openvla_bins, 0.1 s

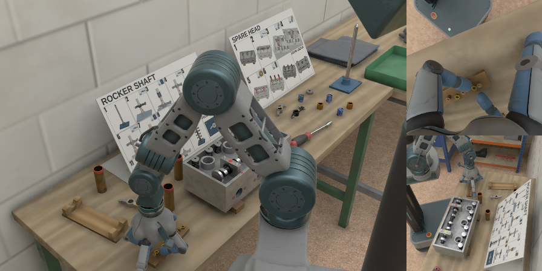R -118 304 1147, 2 82 57, -96 -15 25, 19, tips 0 -19 128, 124 0 138, 0 19 128, -124 0 138. Base. Camera 908, -1 -82 -57

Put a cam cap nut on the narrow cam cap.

128 129 129 128 128 128 31 128 128 128 128 128 128 128 128 128 128 128 128 128 128 128
